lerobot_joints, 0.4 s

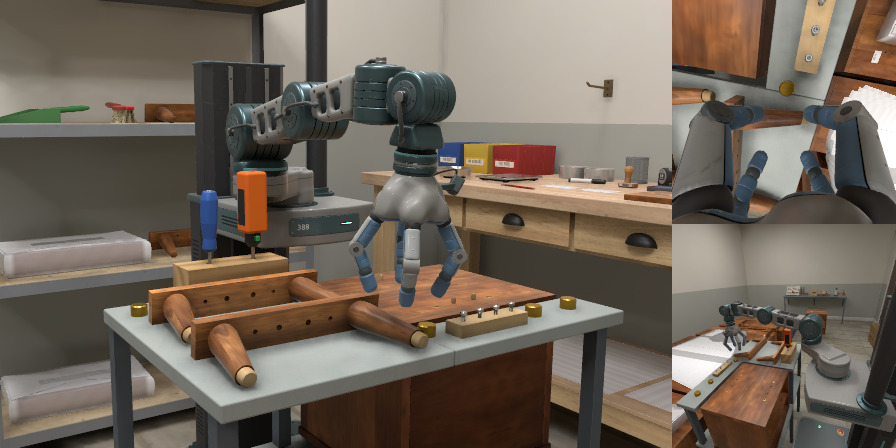R joints 45 -39 73 20 -18 92 46, 694 -157 89, -11 0 -99, 82 -57 -9, 76, tips 0 -47 157, 47 0 157, 0 47 157, -47 0 157. Torso joints 580. Base. Camera 1458 -775 321, -83 54 -15, 55 84 0
{"j1.pos": 45.4, "j2.pos": -39.0, "j3.pos": 73.5, "j4.pos": 20.4, "j5.pos": -17.5, "j6.pos": 92.3, "j7.pos": 46.0, "grip.pos": 47, "thumb_x.pos": 0.0, "thumb_y.pos": -47.4, "thumb_z.pos": 157.3, "index_x.pos": 47.1, "index_y.pos": 0.0, "index_z.pos": 157.4, "middle_x.pos": 0.0, "middle_y.pos": 47.1, "middle_z.pos": 157.4, "ring_x.pos": -47.2, "ring_y.pos": 0.0, "ring_z.pos": 157.4, "t1.pos": 580.3, "forward.pos": 0.0, "left.pos": 0.0, "turn_left.pos": 0.0}

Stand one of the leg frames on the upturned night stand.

{"j1.pos": 48.7, "j2.pos": -42.7, "j3.pos": 79.4, "j4.pos": 14.7, "j5.pos": -18.9, "j6.pos": 92.0, "j7.pos": 47.8, "grip.pos": 37, "thumb_x.pos": 0.0, "thumb_y.pos": -41.9, "thumb_z.pos": 156.3, "index_x.pos": 39.1, "index_y.pos": 0.0, "index_z.pos": 155.9, "middle_x.pos": 0.0, "middle_y.pos": 39.1, "middle_z.pos": 155.9, "ring_x.pos": -39.1, "ring_y.pos": 0.0, "ring_z.pos": 155.9, "t1.pos": 580.3, "forward.pos": 0.1, "left.pos": 0.0, "turn_left.pos": 0.0}
